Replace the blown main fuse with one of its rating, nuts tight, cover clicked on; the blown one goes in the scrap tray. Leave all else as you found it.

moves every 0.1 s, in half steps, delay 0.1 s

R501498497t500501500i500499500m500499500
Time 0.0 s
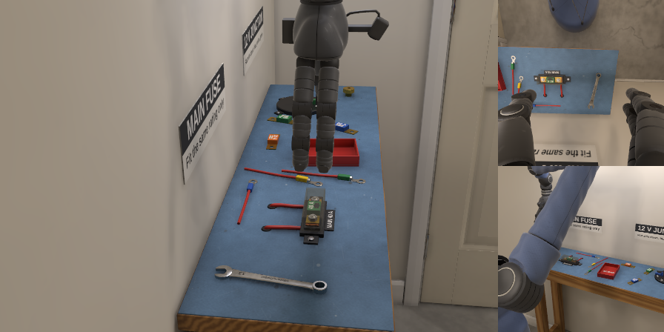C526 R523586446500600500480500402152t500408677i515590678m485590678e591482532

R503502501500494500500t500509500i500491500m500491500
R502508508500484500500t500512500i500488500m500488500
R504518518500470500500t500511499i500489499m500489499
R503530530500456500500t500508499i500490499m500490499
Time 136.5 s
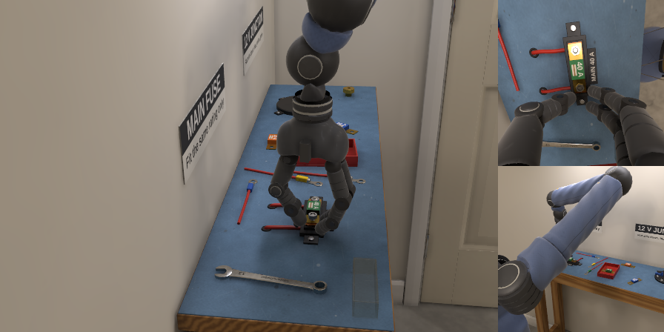C526 R524632464500600500594500466017t500480677i515519678m485520678e576513554

R478502536i500502501
R446500509t500509498
R450500474t500505498
R477498453t500501500
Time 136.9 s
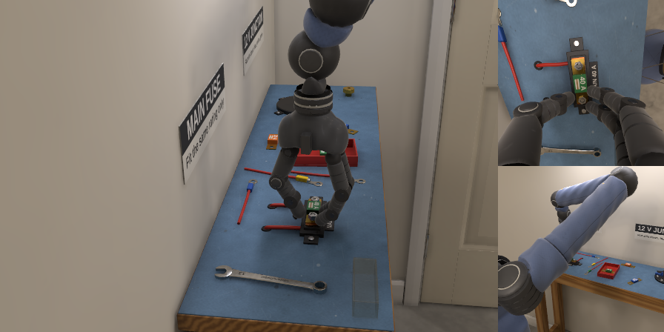C526 R521632470500600500594500467022t500478677i515524679m485523679e577514557

R522500464i500491498
R555500489i500489497e510496518
R551498522e521494540
R522494541i500499500
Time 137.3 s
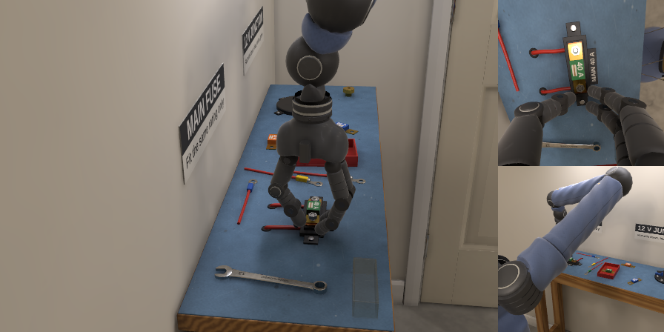C526 R524633464500600500594500466018t500479677i515519678m485520678e576514554

R480502536i500502501
R448500508t500509497
R452500473t500505498
R477498453t500501500
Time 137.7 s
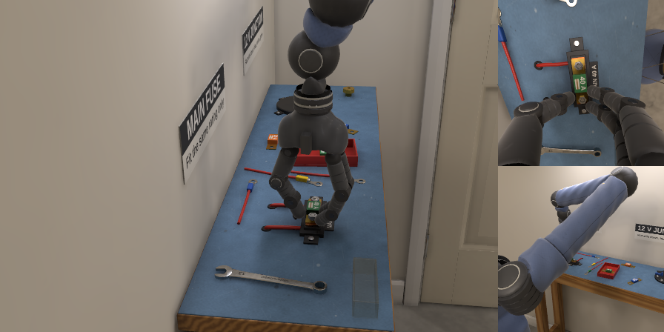C526 R521632470500600500594500467022t500479677i515524679m485523679e577514557

R522500464t500499500i500491497e493498483
R555500489i500489497e510496518
R553498523t500499500e520500542
R522496543i500499500e520504544
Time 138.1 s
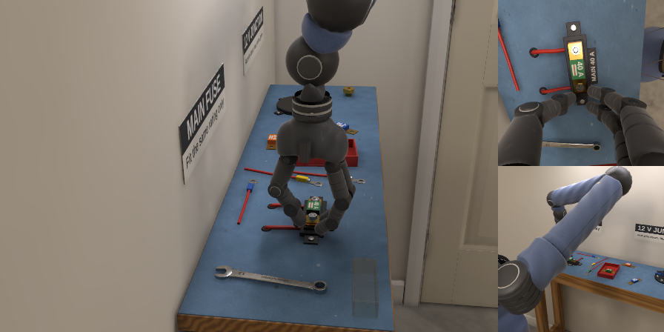C526 R524632464500600500594500466017t500479676i515519678m485520678e576514554

R478502536i500502501e504510518
R448504508t500508499e484512484
R452500473t500505499
R477498453t500501500
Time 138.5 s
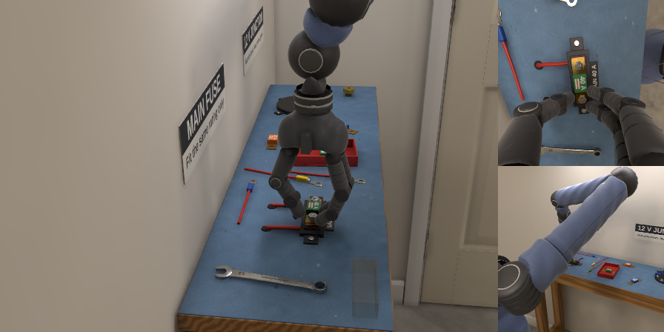C526 R521632470500600500594500467022t500478677i515524679m485523679e577514557

R522500464i500491498
R556500491i500490497
R552498524t500499500
R523494541i500499500e522498541
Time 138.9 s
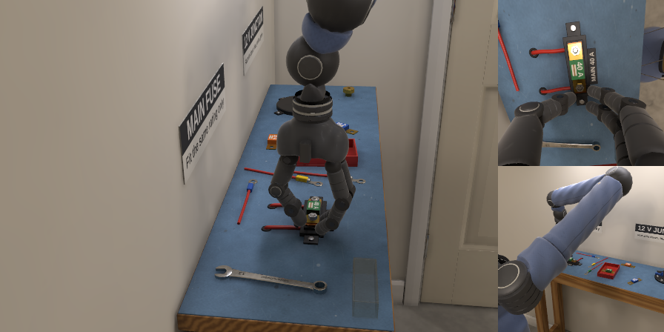C526 R524633464500600500594500466017t500480677i515519678m485520678e576514554

R495504523i500501501
R476502491t500509498i500502501
R477500480t500507498
hold
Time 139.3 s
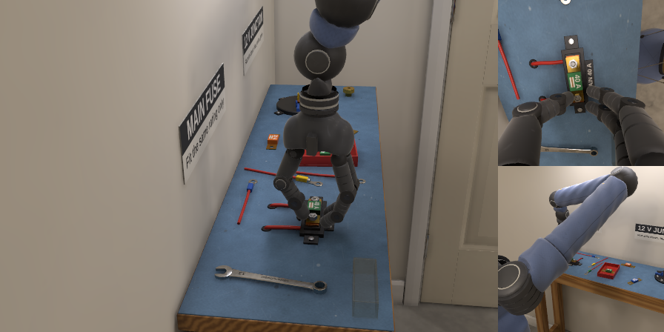C526 R525632468499600500594501467021t500476677i515519678m485520678e577514557

R499498498t500499500
hold
hold
hold
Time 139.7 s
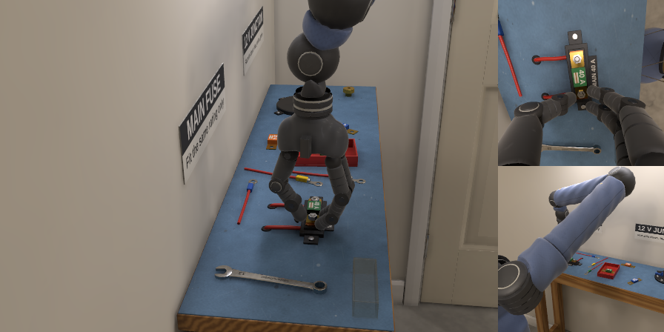C526 R523632467500600500594500466017t500480676i515519678m485520678e576514556

R501498496
R501498496
hold
hold
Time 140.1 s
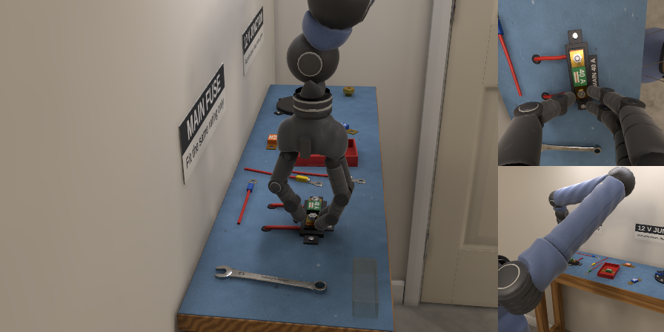C526 R522632467500600500594500467018t500479676i515519678m485520678e576514555

R486498509
R473498515
R474498491
R490502463i500493498
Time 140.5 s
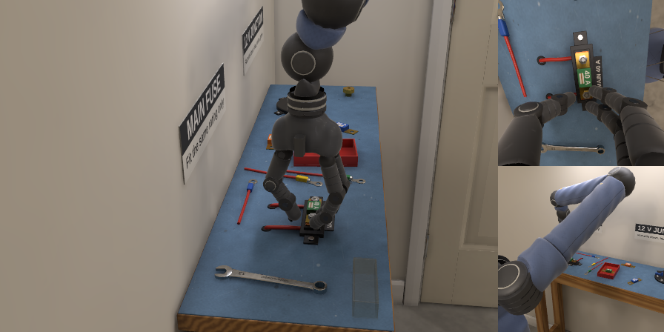C526 R520632468500600500594500466021t500479676i515526680m485520678e576515556

R524502463i500489497e495498485
R556500486i500488497
R553498521i500493499
R522496543i500499500
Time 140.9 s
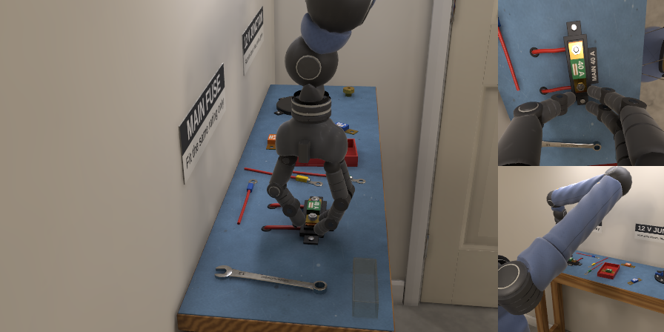C526 R524633464500600501594500466018t500479676i515519677m485520678e576514553

R478502536i500502501
R449504510t500507499i500503501
R452502473
R477498453t500501500e480500456
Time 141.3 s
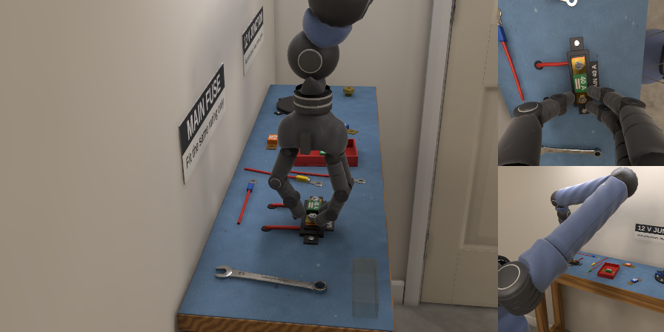C526 R521632470500600500594500467022t500479677i515524679m485523679e577515557

R522500464t500499500i500489497
R555498489i500487497
R552498524
R522494541i500499500
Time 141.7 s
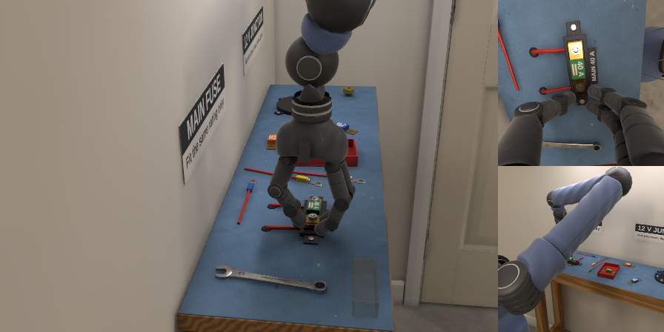C526 R524633464500600500594500466018t500479677i515519678m485520678e576514554

R479502534i500502501
R448506508t500506499e486510481
R450502474t500504499i500502500e476506457
R477498453t500501500e478504457
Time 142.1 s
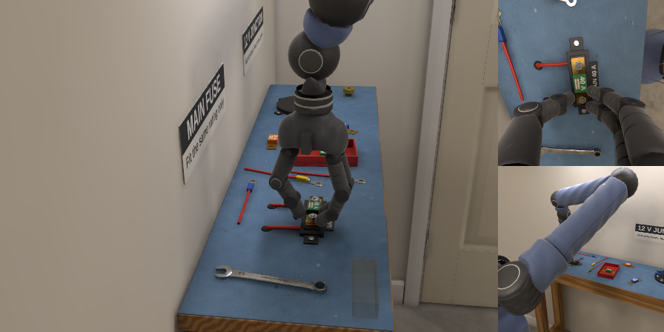C526 R521632469500600500594500467022t500478677i515524680m485523679e577515557

R522500464i500489497e493502485
R556500491i500488497e510498520
R552498524t500499500
R522494541i500499500
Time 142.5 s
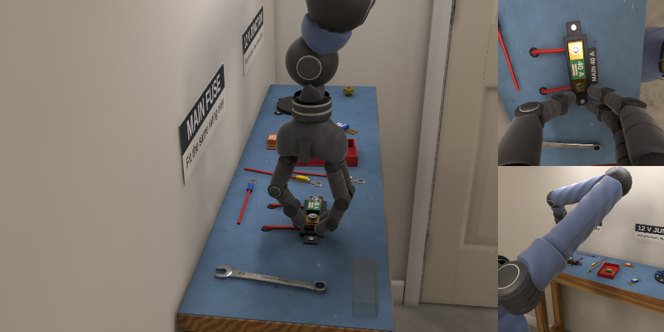C526 R524633464500600500594500466017t500479677i515519678m485520678e576514554

R477502533i500502501
R446506507t500505499
R450502474t500502500
R477498455t500501500
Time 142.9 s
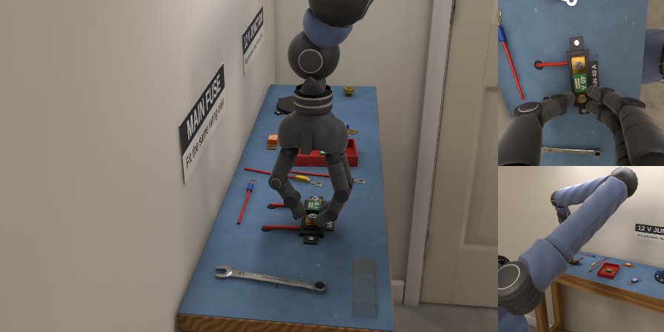C526 R521632469500600500594500467022t500479676i515524679m485523679e577515557

R524500463i500489497e495496483
R557498488t500499500i500487496
R551496522
R520496542i500499500
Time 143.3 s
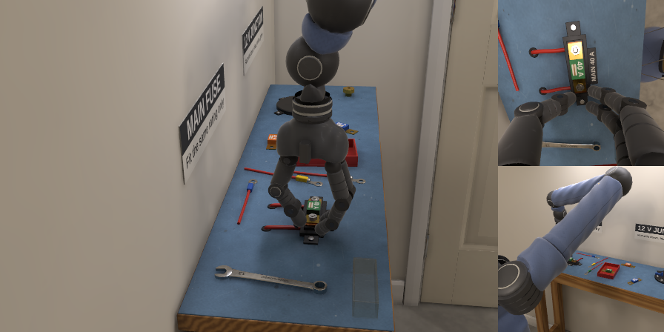C526 R524633464500600500594500466018t500480676i515519678m485520678e576514554

R478504536i500502501
R449506510t500506499
R450502474
R477498453t500501500e479500454
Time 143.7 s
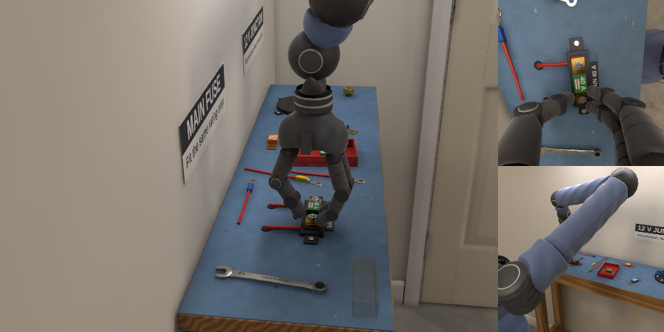C526 R521632470500600500594500467022t500478676i515524679m485523679e577515557

R521500462i500490498
R555500489t500499500i500488497
R552498524
R522494543i500499500
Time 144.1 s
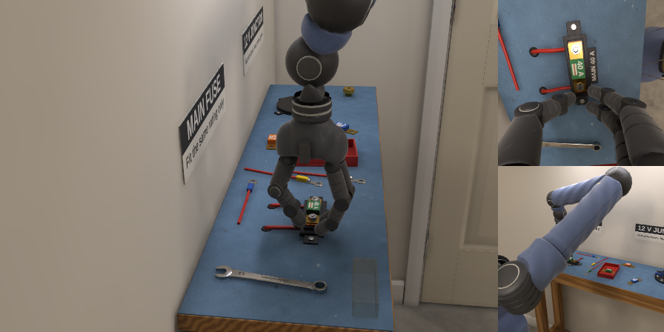C526 R524633464500600501594500466018t500479676i515519678m485520678e575515554

R477502533t500502500i500502501
R446506507t500505500e486510481
R450502474t500502500
R477498455t500501500
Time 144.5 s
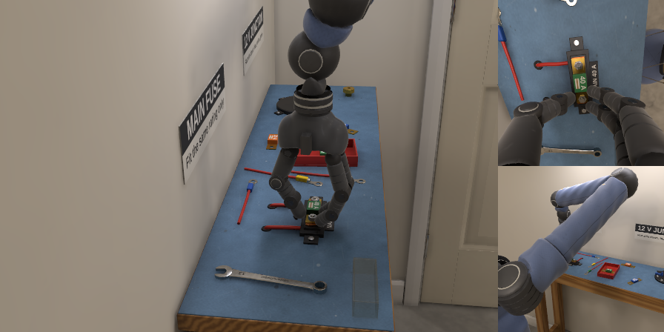C526 R521632469500600500594500467022t500479677i515524679m485523679e577515557

R524500463t500499500i500490497
R555500489i500489497
R551498522
R522496541i500499500e520498542
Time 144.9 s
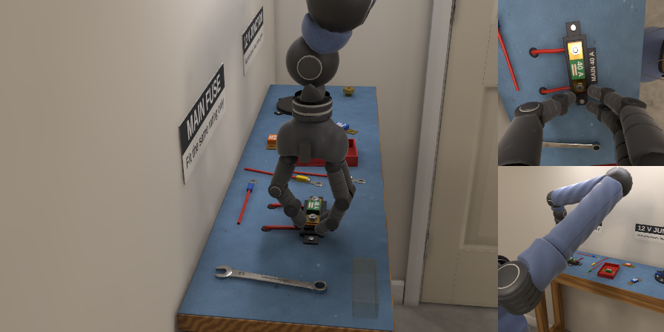C526 R524633464500600500594500466018t500479677i515519678m485520678e575515554

R477502533i500502501e504504513
R446506509t500504499e486512481
R450504474t500502500
R477498455t500501500
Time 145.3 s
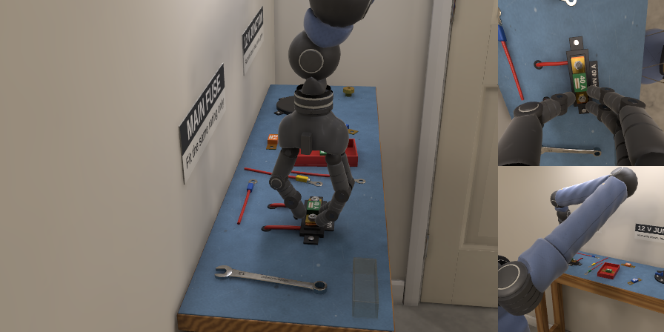C526 R521632469500600500594500467022t500479677i515524679m485523679e577515557

R522498464i500489497
R555498489t500499500i500487497
R551498522
R523496541i500499500e520498542
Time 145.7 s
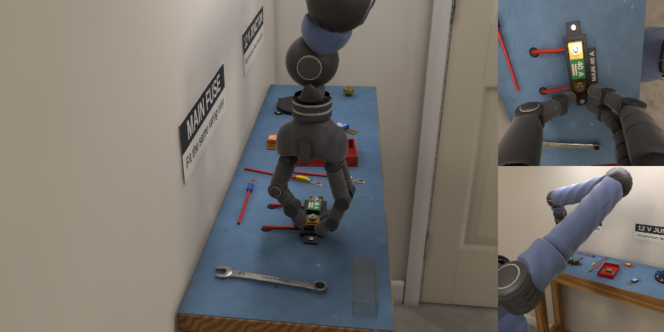C526 R524633464500600500594500466017t500480677i515519678m485520678e575515554

R493502525i500502501e504502513
R475506493t500505499e486510481
R475504481i500502500e484510476
hold
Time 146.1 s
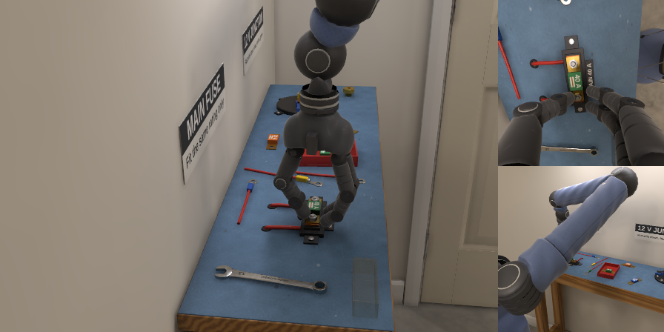C526 R524632468499600500594500467018t500478677i515519678m485520678e577515557

hold
Rt500499500
hold
hold
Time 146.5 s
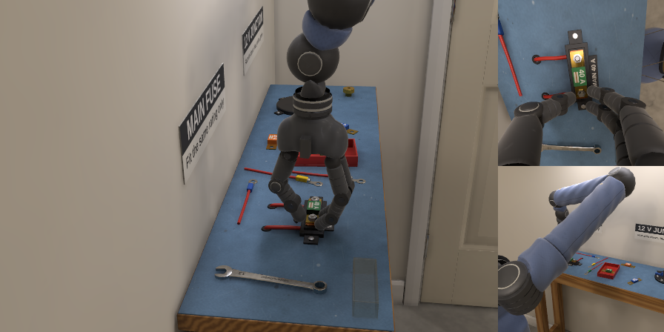C526 R522632467500600500594500466018t500479676i515520678m485520678e576515556

R486498509
R473498515
R475498489
R490502463i500494499
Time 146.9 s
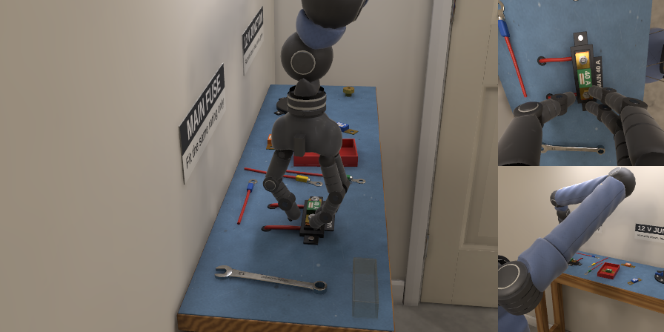C526 R520632468500600500594500466021t500479676i515525679m485520678e576515556

R524502463i500490498
R557502488i500489498e510496518
R553500523
R525494540i500499500
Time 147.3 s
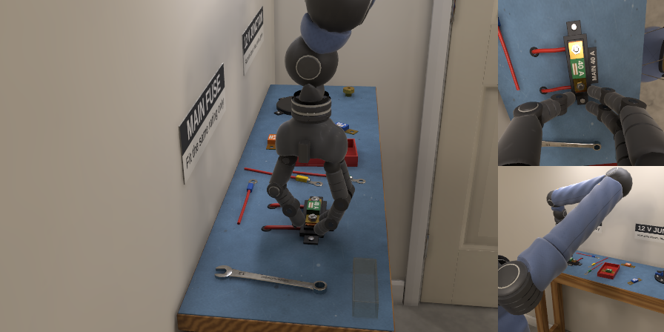C526 R524633464500600501594500466018t500479676i515519678m485520678e575515554

R493500523t500502500i500502500
R473504494t500504500
R475494481
R490482488
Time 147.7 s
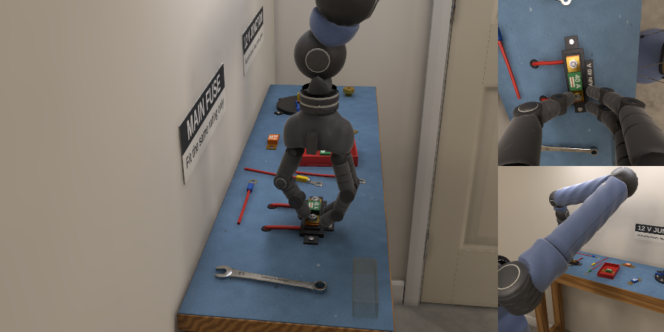C526 R524632468499600500594500467018t500479677i515519678m485520678e577515557

R501482497
Rt500499500
hold
hold
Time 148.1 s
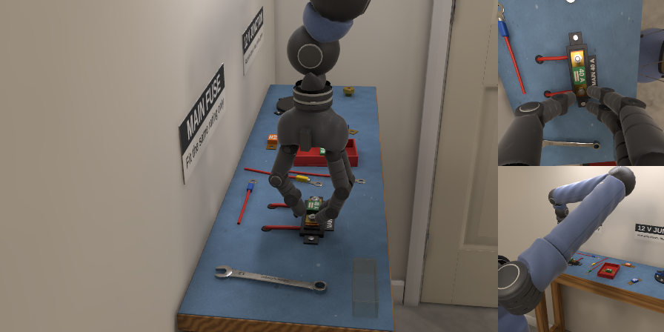C526 R522629467500600500594500467017t500480677i515519678m485520678e577514556

R501488497500496500500
R503478497500494500500
R503478497500494500500
R503484497500494500500
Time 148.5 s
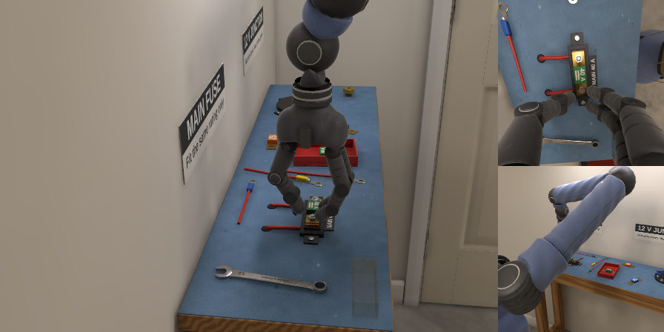C526 R522628467500600500595500469018t500479677i515519678m485520678e578513556

R502490499
R502494499
hold
hold
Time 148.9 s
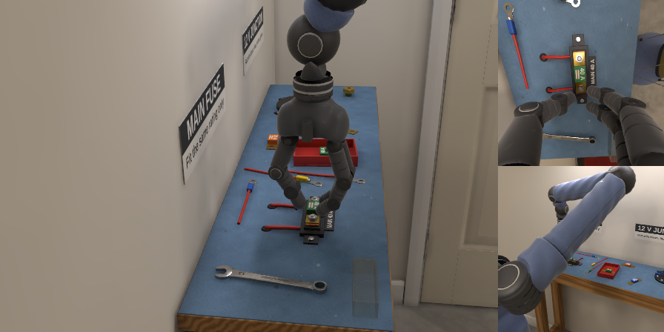C526 R523626467500600500596500471018t500479677i515519678m485520678e578511556

hold
hold
hold
R502498499
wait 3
Rt500497501i500504501m500503501
Rt500480506i500521506m500520505
Rt500455506i500545506m500540505
